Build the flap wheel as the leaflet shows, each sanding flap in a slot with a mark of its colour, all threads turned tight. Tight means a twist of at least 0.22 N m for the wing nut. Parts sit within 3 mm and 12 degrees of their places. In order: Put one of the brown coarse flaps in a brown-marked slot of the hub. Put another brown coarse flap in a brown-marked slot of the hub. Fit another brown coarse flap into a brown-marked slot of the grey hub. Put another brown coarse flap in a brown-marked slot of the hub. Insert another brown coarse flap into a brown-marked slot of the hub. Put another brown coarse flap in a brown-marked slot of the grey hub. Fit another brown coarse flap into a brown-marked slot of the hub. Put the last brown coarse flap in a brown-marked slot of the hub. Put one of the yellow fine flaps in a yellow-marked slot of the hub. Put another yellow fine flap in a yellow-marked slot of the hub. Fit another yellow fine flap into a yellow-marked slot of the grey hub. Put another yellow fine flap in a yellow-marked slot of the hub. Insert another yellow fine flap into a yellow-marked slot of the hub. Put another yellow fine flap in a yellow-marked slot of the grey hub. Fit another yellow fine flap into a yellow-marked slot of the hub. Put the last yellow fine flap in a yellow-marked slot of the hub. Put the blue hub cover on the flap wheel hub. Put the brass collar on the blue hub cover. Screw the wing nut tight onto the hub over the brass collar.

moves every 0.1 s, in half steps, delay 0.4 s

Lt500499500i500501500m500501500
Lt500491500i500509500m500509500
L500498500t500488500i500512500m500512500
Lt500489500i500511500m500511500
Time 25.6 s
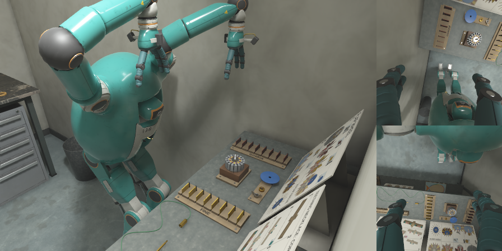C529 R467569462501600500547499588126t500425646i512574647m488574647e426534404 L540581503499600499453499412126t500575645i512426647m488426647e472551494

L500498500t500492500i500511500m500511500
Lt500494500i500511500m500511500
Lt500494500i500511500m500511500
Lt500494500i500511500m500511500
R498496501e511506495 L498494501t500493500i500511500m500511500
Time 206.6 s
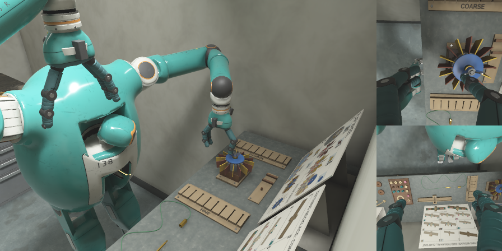C529 R443555373501600501561499579126t500425646i512574647m488574647e404533321 L525636459500600500577500436076t500548645i512455646m488455647e518570534

L494500451t500504500
L471500458t500505500
L454500480
L449500504t500502500
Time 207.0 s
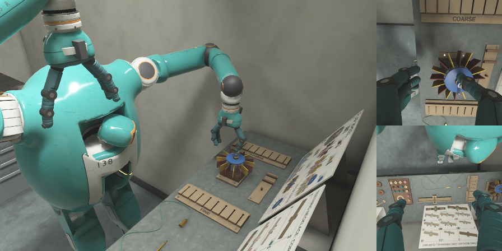C529 R444555373501600500561499579126t500425646i512574647m488574647e404533320 L533637457500600500577500436070t500542645i512455646m488455647e521576529

L464500530
L483500542
L494500532t500496501
L498498514t500495501
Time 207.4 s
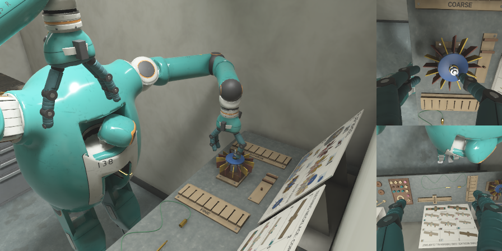C529 R444555373501600500561499579126t500425646i512574647m488574647e404533321 L527637451500600500577500437077t500549645i512455646m488455647e523579526

L500490498t500495501
L499482492t500496500
L499486494t500497500
hold
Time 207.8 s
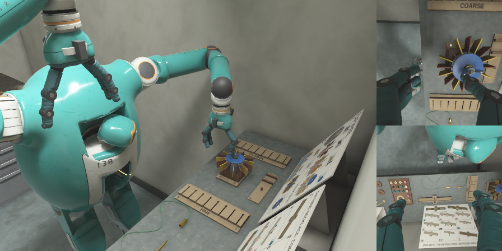C529 R444555373501600500561499579126t500425646i512574647m488574647e404533321 L524637457500600500577500436077t500549646i512455646m488455647e520573531

L500500500t500501500
hold
L502498498500496500500t500497496i500504496m500504496
L507492495500480500500t500492490i500512485m500512485
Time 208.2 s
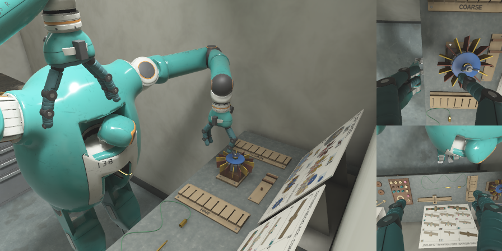C529 R444555373501600500561499579126t500425646i512574647m488574647e404533321 L523634456500600500577500436073t500545646i512455646m488455647e521573530

L513488492500462500500t500489486i500512485m500512485
L522492488500438498500t500489487i500511489m500511489
L528498485500418498500t500492492i500510496m500510496
L530500483500410498500i500510499m500510499
L530500483500408498500t500498500i500511500m500511500
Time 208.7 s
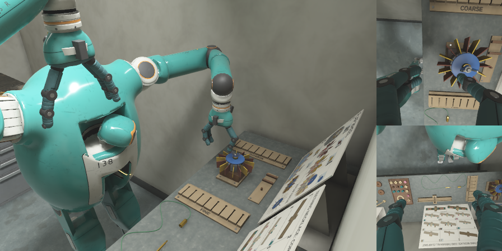C529 R444555373501600500561499579126t500425646i512574647m488574647e404533321 L524633455500600500583500444057t500539640i512465638m488465638e521574530

L528500483500410498500t500496501i500505500m500505500
L528502483500410498500t500493501i500504500m500504500e510508481
L528506483500416498500t500494500
L524514487500426498500t500496500i500502500
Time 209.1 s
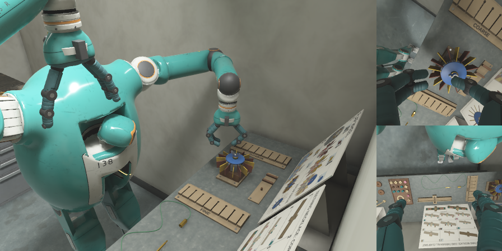C529 R444555373501600500561499579126t500425646i512574647m488574647e404533320 L531632452500600500600500509034t500529629i512478631m488478631e524577526

L517526490500444498500t500496500
L513532493500462498500t500499499i500502499m500502499
L506532497500480500500t500494497i500506498m500506498
L502526500t500498499i500501499m500502499
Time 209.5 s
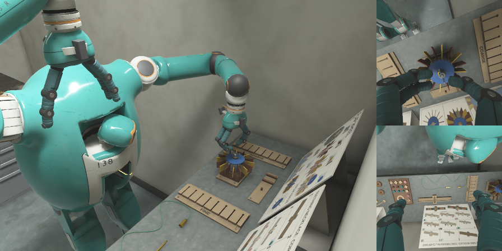C529 R444555373501600500561499579126t500425646i512574647m488574647e404533321 L536633449500600500580500560024t500523630i512482631m488482631e526579522

L500518500t500499501i500498501m500499501
L498512500i500497501m500497501
hold
hold
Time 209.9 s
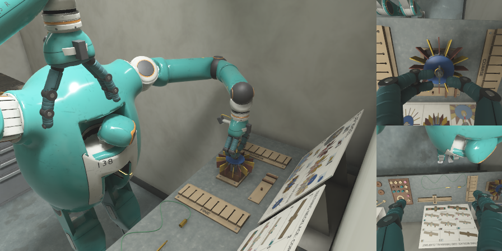C529 R444555373501600500561499579126t500425646i512574647m488574647e404533321 L539640448500600501563500578016t500519628i512485630m488485630e526583521

hold
hold
hold
L498500498500544500500t500498499m500501500
